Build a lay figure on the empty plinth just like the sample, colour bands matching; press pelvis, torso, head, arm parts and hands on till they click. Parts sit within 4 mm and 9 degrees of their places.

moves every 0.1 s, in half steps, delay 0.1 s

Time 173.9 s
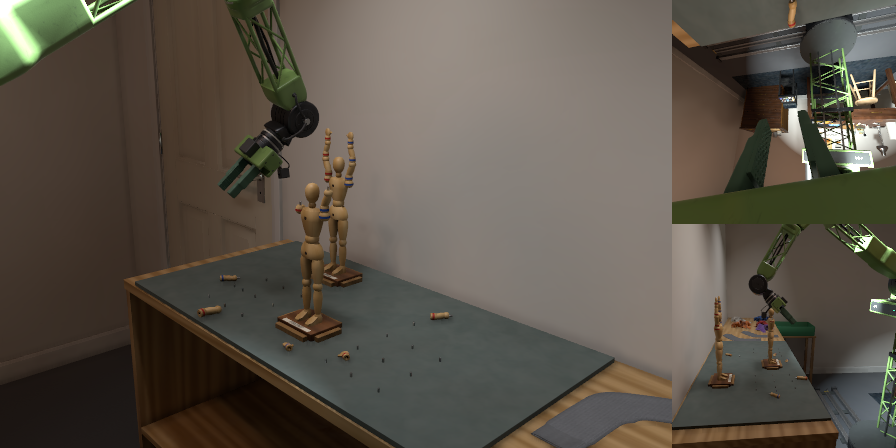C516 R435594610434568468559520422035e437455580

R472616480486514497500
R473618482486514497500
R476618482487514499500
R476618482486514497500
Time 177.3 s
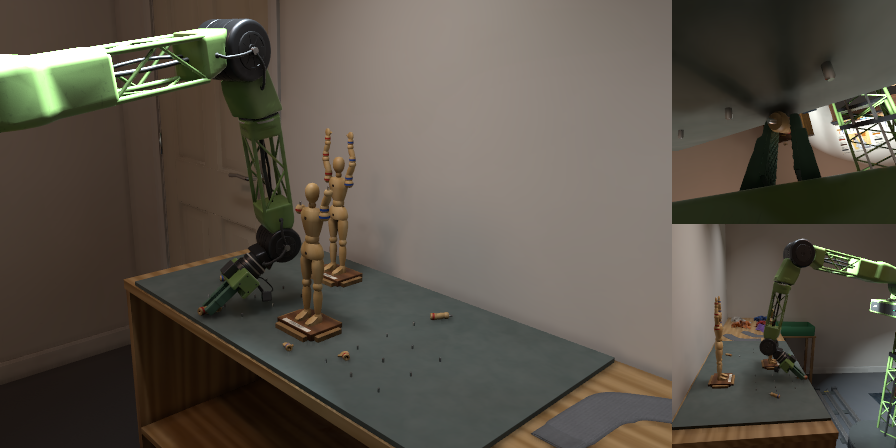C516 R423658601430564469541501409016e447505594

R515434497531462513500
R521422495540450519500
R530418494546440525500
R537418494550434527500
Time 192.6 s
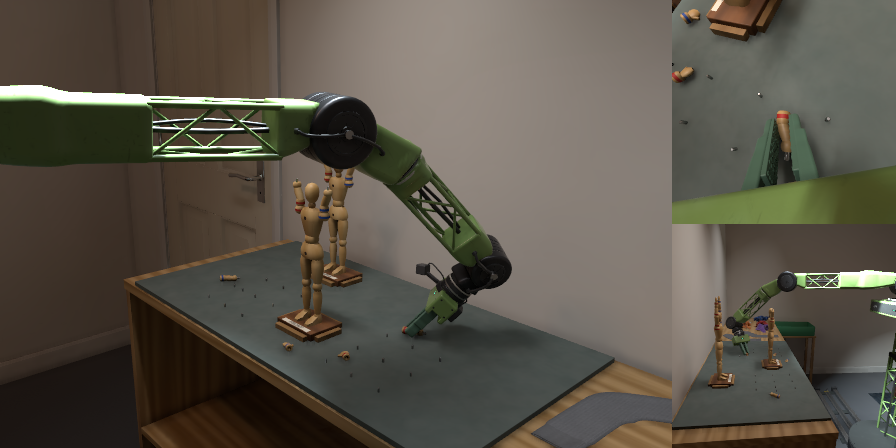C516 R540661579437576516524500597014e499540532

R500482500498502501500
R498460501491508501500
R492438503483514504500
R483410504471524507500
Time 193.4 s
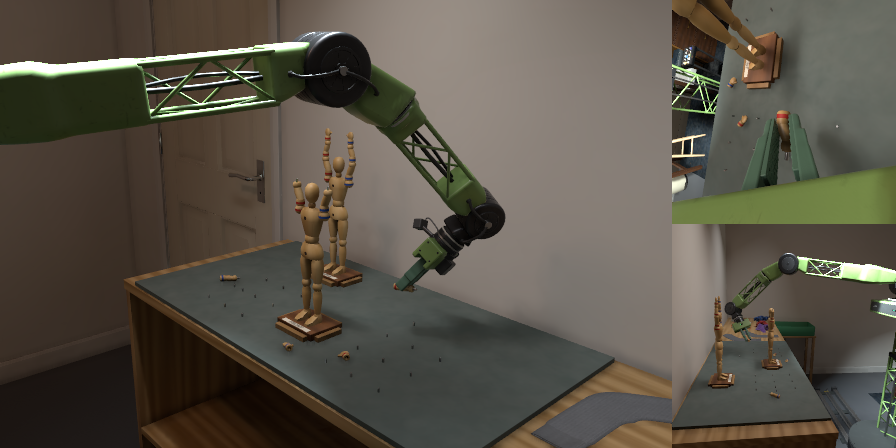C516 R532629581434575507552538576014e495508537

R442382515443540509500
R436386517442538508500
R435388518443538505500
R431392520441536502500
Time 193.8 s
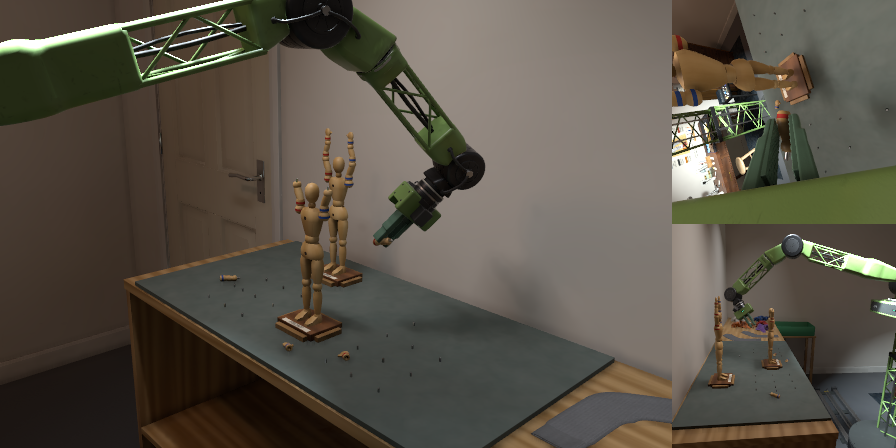C516 R519604585431573496567565536014e485485543

R429394519441536499500
R423396521442534496500
R421398522442534493500
R418404525441532492500
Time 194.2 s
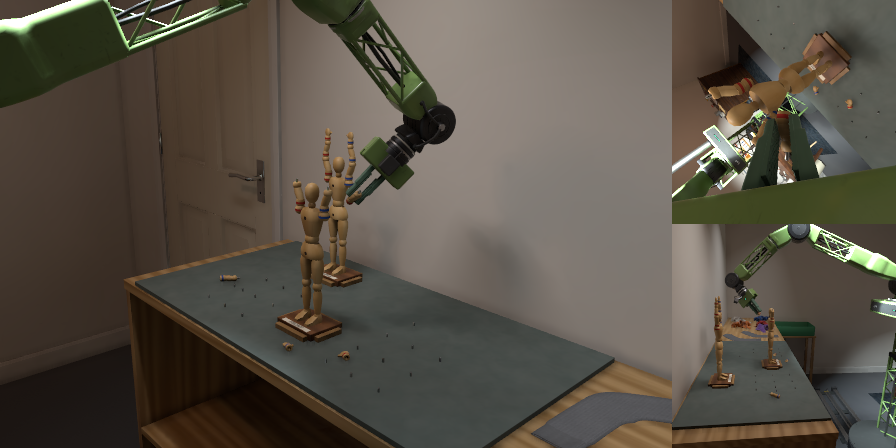C516 R503582589431571483572568488014e472465549

R415412524440532490500
R413434525441530487500
R416462523443528488500
R431494520450524490500
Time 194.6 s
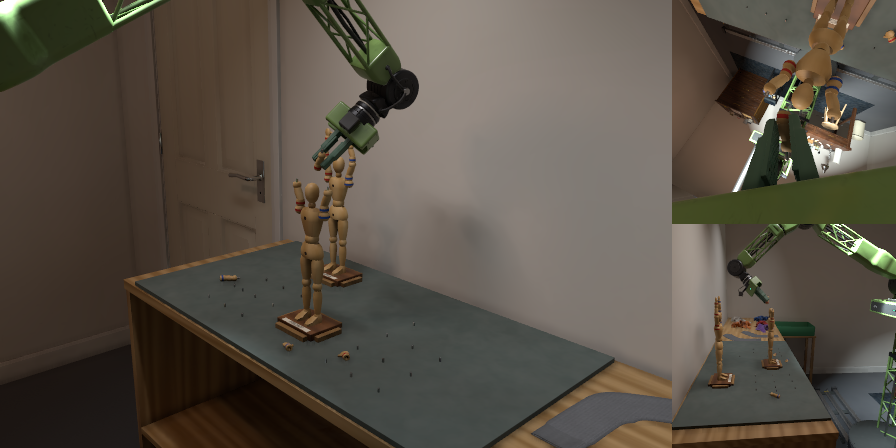C516 R484568594432567469570546446014e459452557

R451514514459518494500
R473522506473510496500
R488520503486506497500
R496512501
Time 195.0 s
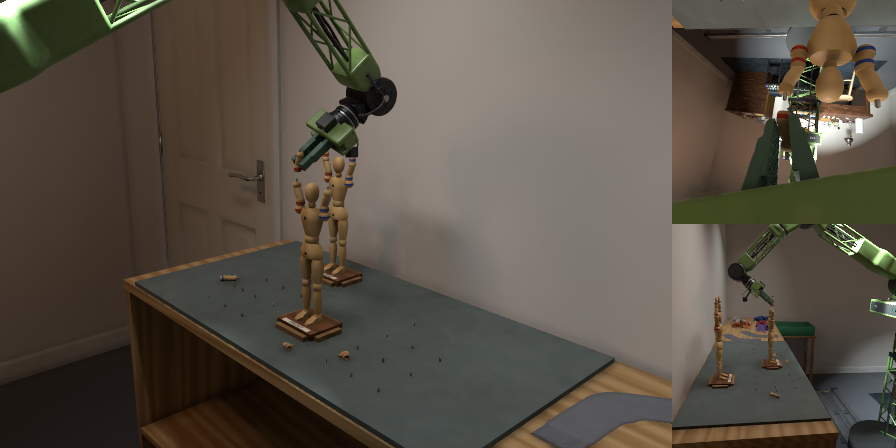C516 R477572596431562461566530431014e456456562

R500504500
hold
hold
hold
R500504500
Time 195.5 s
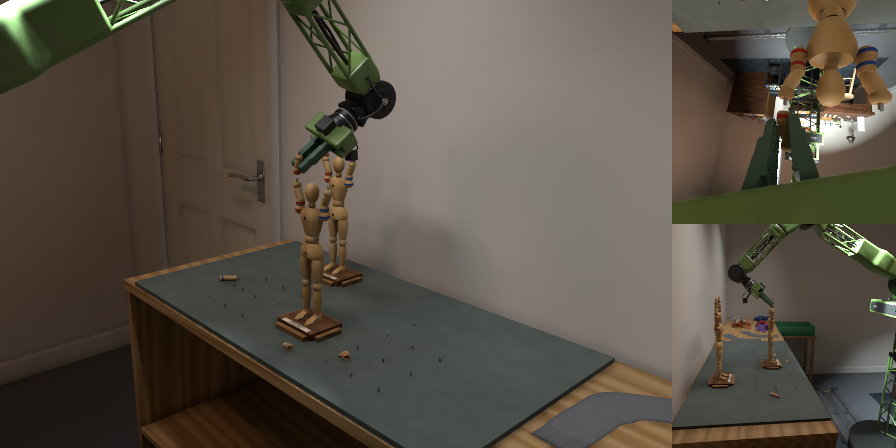C516 R477572596431562462566530431014e457456563

R500508500
R500512500
R500510500
R500510500
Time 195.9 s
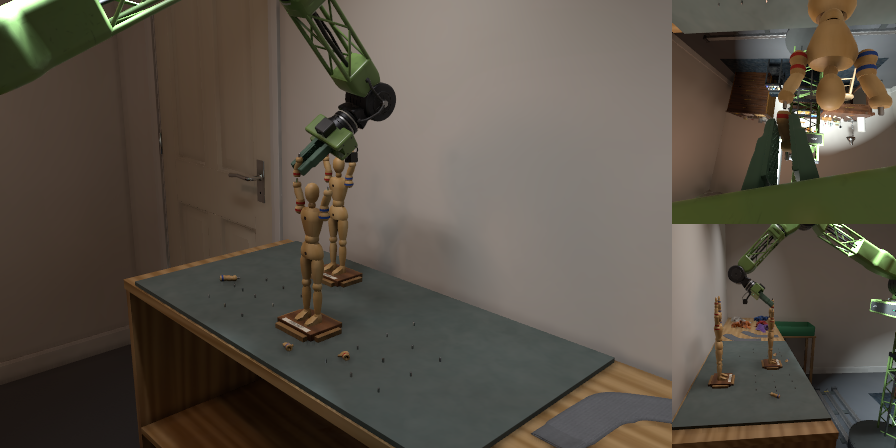C516 R477574596431562462566530431014e457457563

R500512500
R500512500
R500512500
R500510500
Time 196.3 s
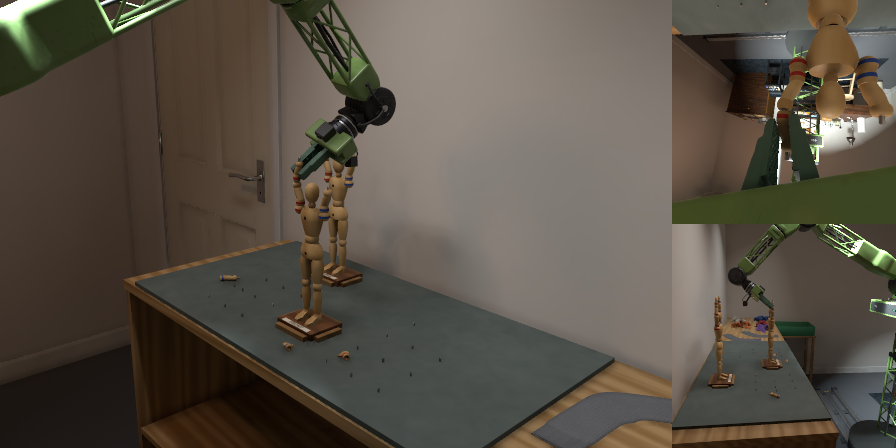C516 R477576596431562462566530431014e458459564

R500512500
hold
hold
R499506498
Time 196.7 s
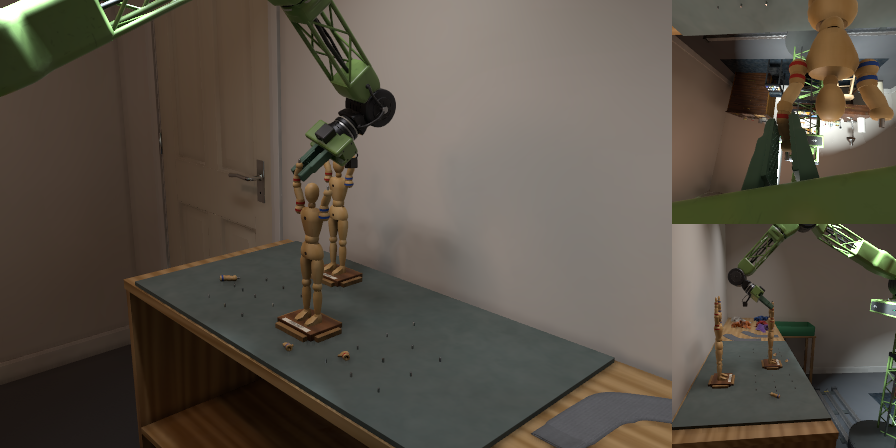C516 R477577596431562462566530431014e458459564

R499500498500500500510
R499500498500500500508
hold
hold
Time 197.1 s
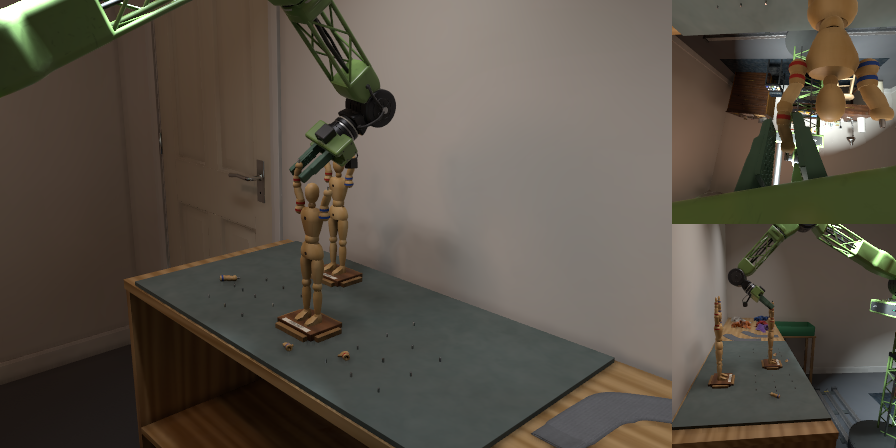C516 R477577596431562462566530431023e458459564

R501500502
R505496504
R509492503502498499500
R514486503508498502500
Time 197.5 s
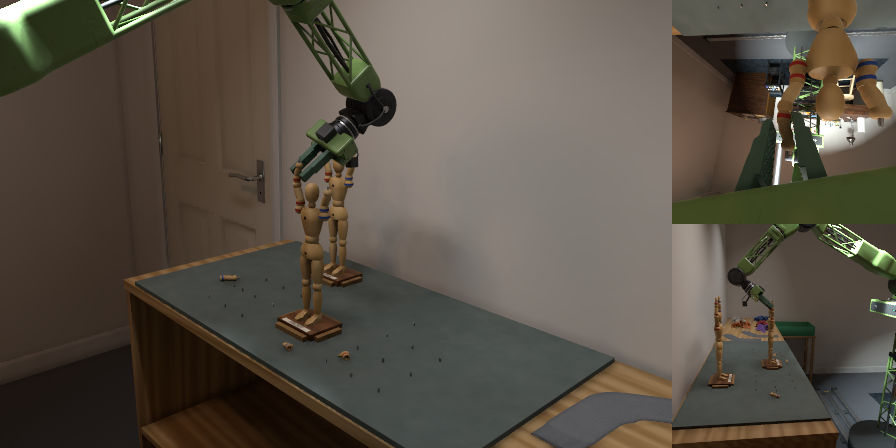C516 R478576597432562461566530431023e458459563

R515484504515494504500
R504490517526488509500
R484498533538480513500
R459514550549470515500
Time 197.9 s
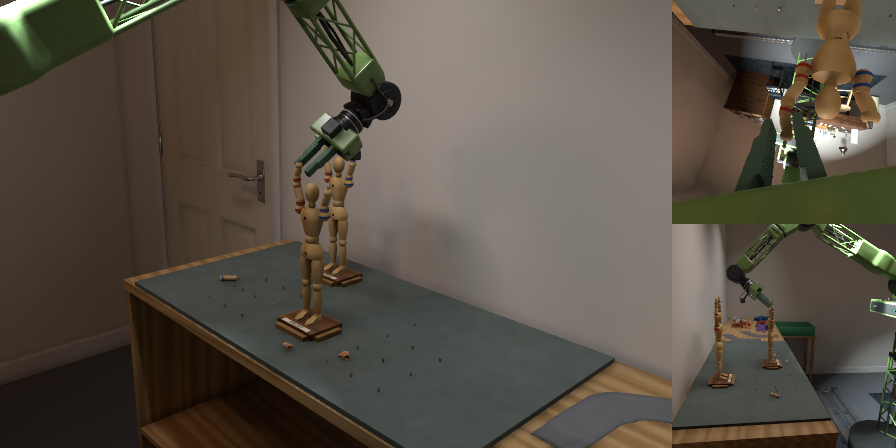C516 R478574600431564467569546445023e457457563

R437528564556464515500
R426542577557460517500
R424552581556458515511
R426562579557460512500
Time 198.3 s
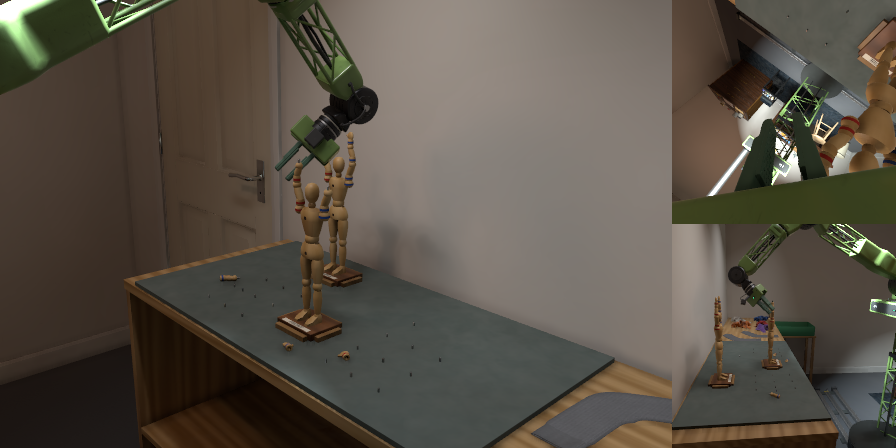C516 R464582616431568475572569491026e450459572

R428566576557460512500
R431572573556460511500
R436578573554460509500
R438584569554460509500
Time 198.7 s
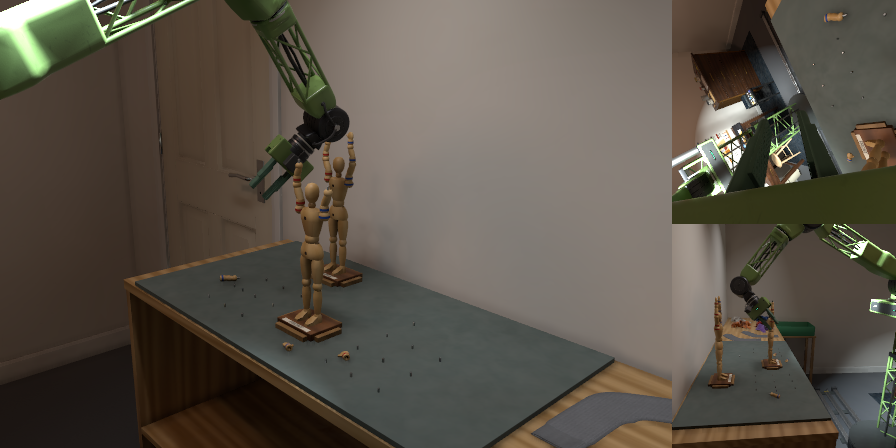C516 R448598632432571482561568541034e443467583

R440590565553462507500
R445596561552464506500
R450598558551462504500
R455604555552462501500
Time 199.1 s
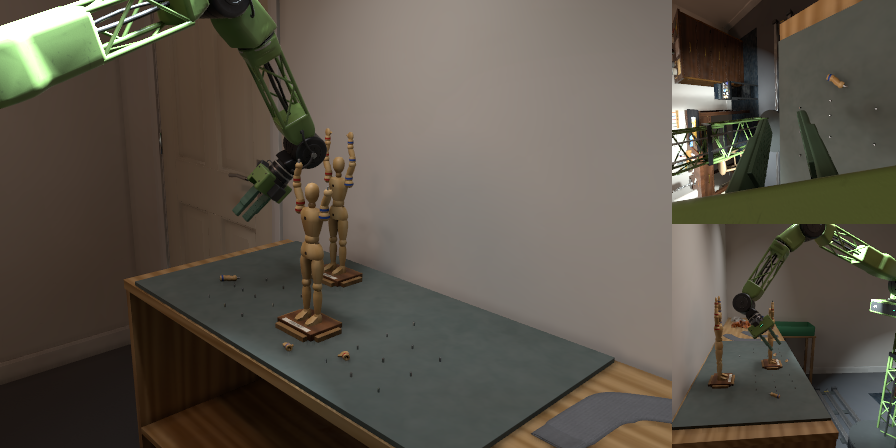C516 R436617645432573490539547579034e438481593

R459608550550464500500
R464608544549466498500
R469606540545468496500
R475592531535474495500
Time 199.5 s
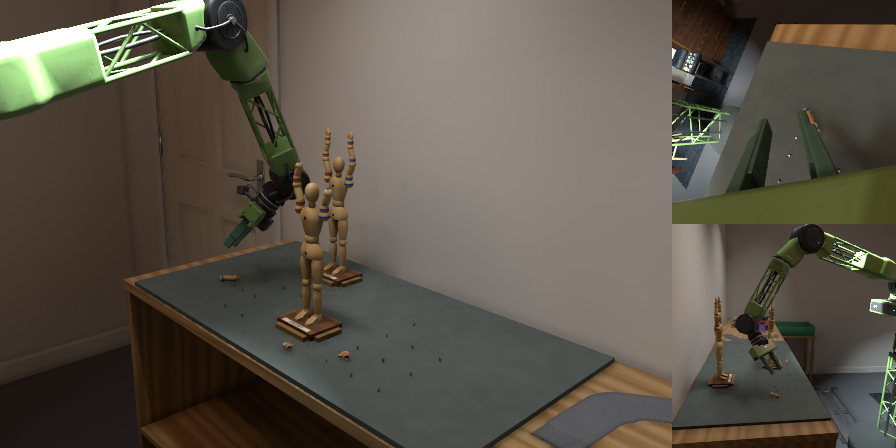C516 R428640655434575499515515598034e434497601

R483574521527480496500
R492550513518488498500
R496530505511494498500
R498512501
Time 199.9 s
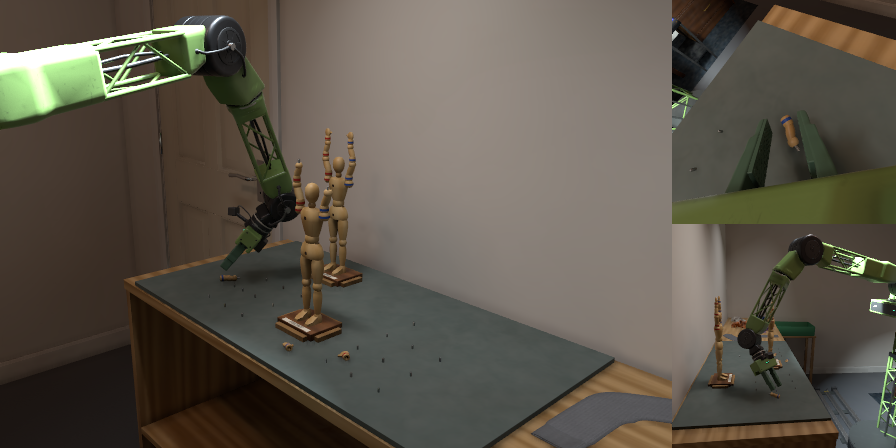C516 R425652658436576503504500600034e433507604

hold
hold
R500500500
R500502500
R500512500
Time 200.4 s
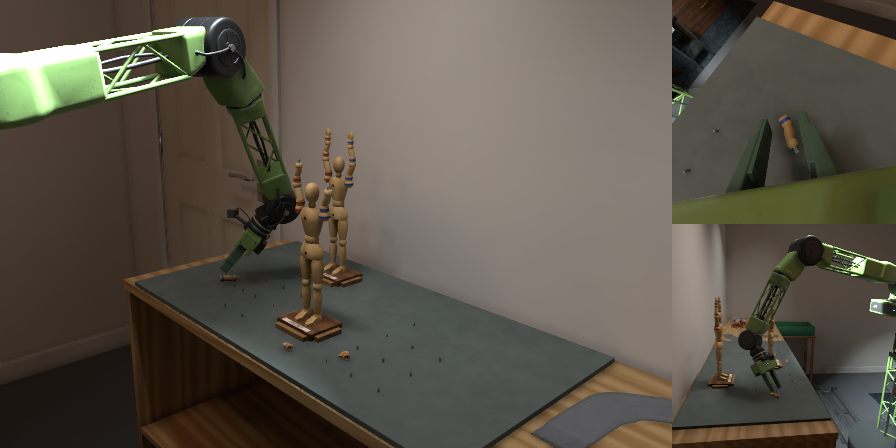C516 R425653659436577503505500600033e433507604

R498522501500500500489
R498532501
R498536501
R500530500
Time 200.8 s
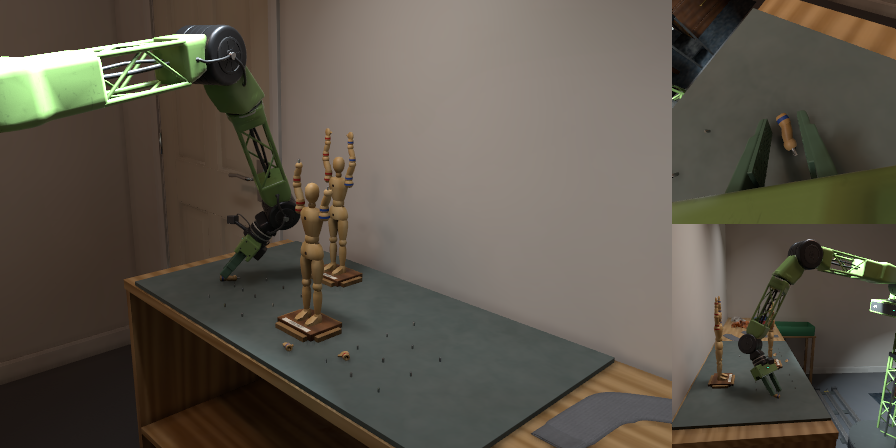C516 R425659659436577503504500600033e433512605

R500516500
R500504500
hold
hold
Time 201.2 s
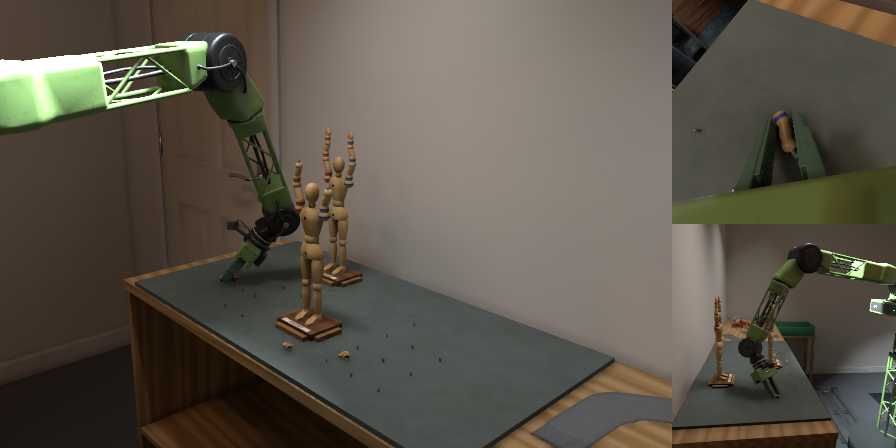C516 R425661659436577503505500600023e433514605

R500500500500502500477
hold
R502500499500500500500
hold
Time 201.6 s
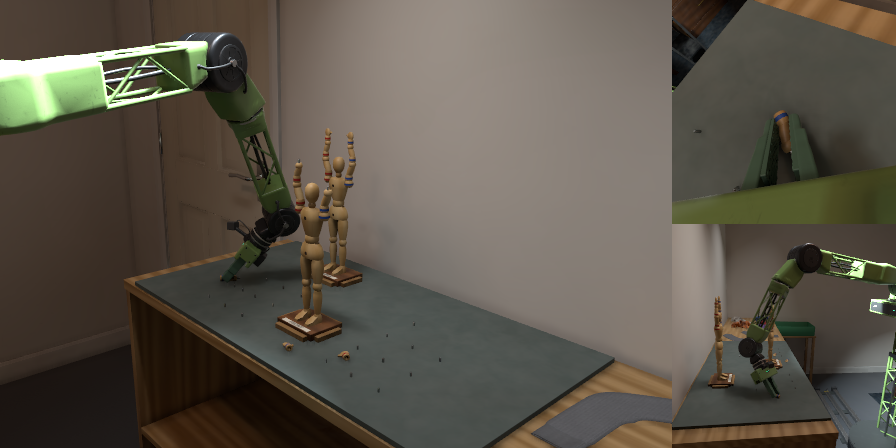C516 R425661659436576503505500600014e433514605

hold
hold
R500492500
R500482500
R500460500494504499500
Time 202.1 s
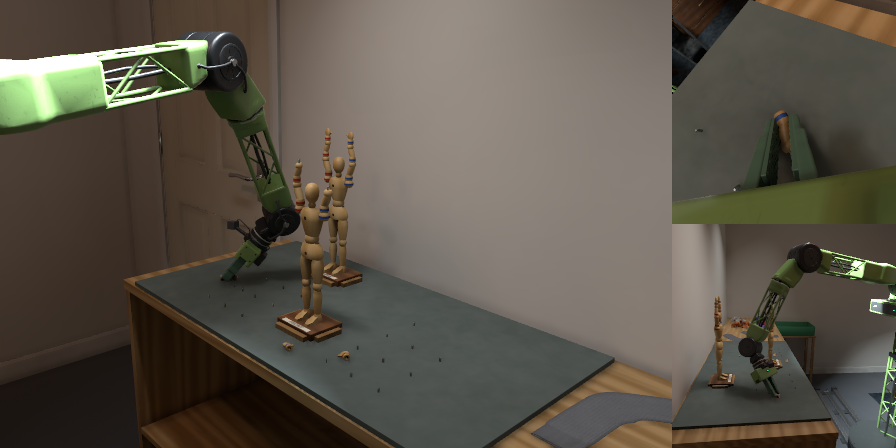C516 R425659659436577503505500600014e433513605

R502438499487508499500
R504412495478514500500
R506392491471518500500
R508380487464522498500
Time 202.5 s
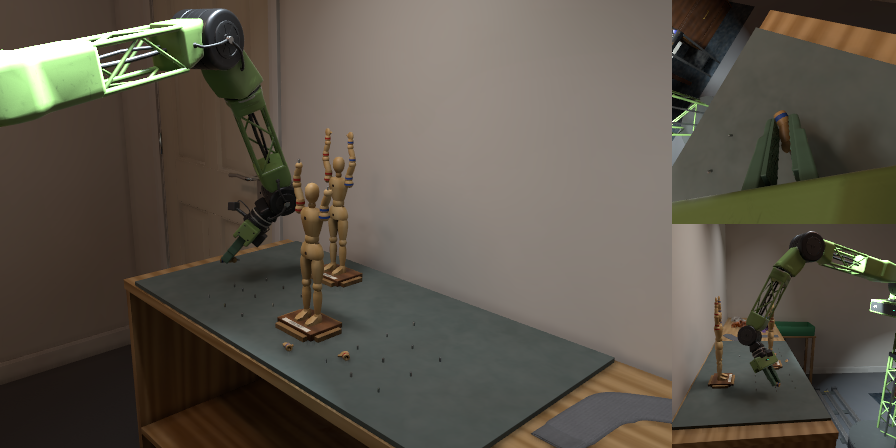C516 R426641658436577499515514598014e432497603

R510376483461526495500
R517376479461528493500
R524376474460528491500
R526378468459530489500
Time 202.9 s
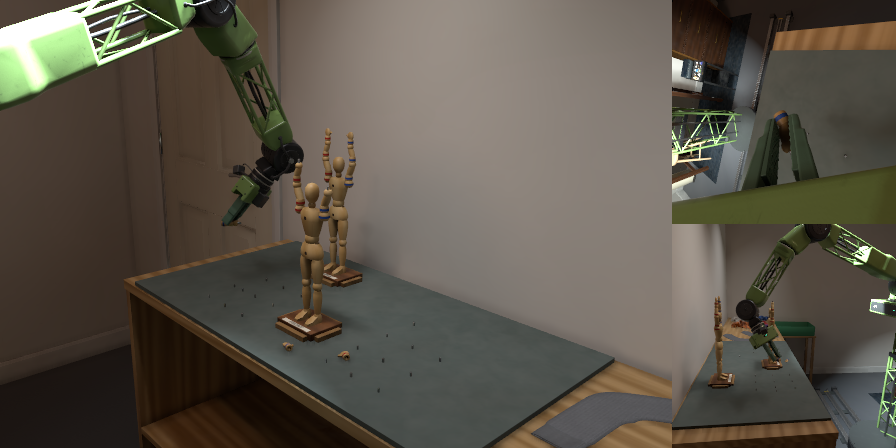C516 R429615653439579490536539585014e429476597

R530380463459530486500
R537384458461532485500
R542388452460534484500
R548394446459536482500
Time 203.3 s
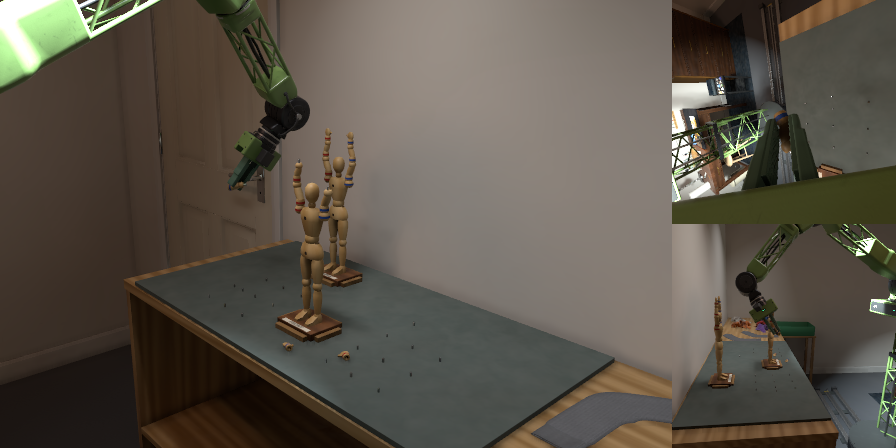C516 R437589644445581481560555559014e427457588

R553398440459538482500
R560406432459540479500
R566414426459542479500
R571422420458544478500
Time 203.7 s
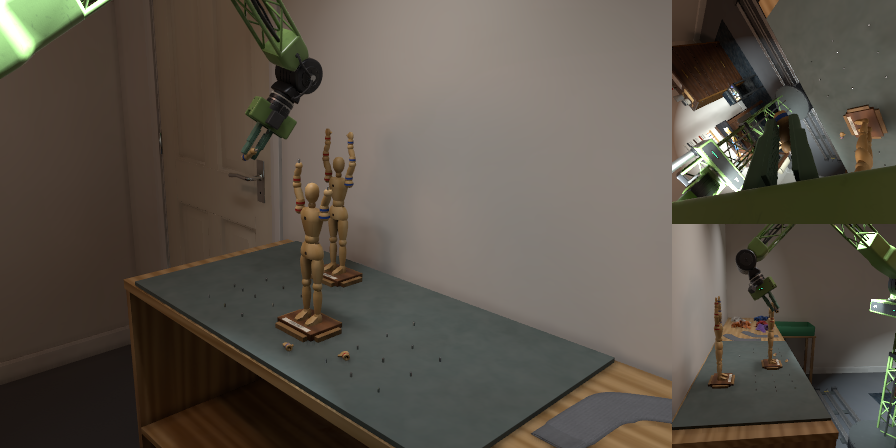C516 R449569630450582473580556520014e429442577

R576432417457544476500
R579446413457544476500
R581456409456546474500
R583470402453548474500
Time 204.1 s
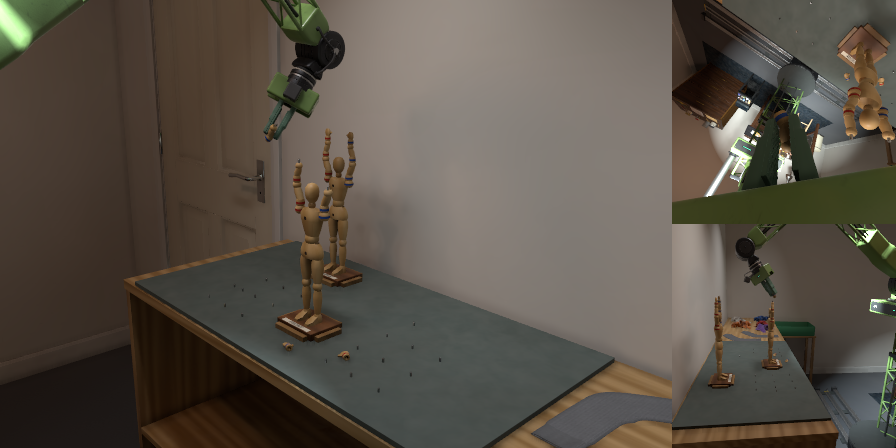C516 R466556612454581464588540476014e435435566

R585482401453548474500
R586502403452546475500
R583520405449544474500
R574542413449542474500
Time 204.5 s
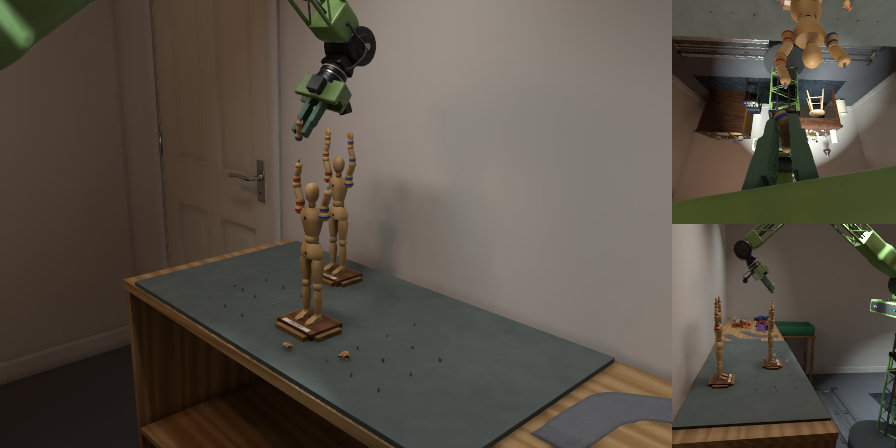C516 R484555591454575452577507437014e446438558

R564558423450538476500
R546566442457530479500
R530564463465520485500
R514546478476510490500
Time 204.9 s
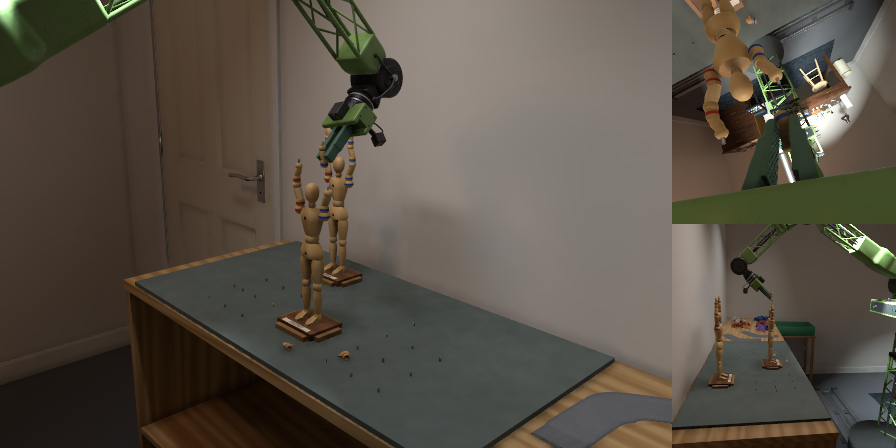C516 R494568578452565441559474424014e458452558

R505528489488506493500
R501514497496502498500
hold
hold
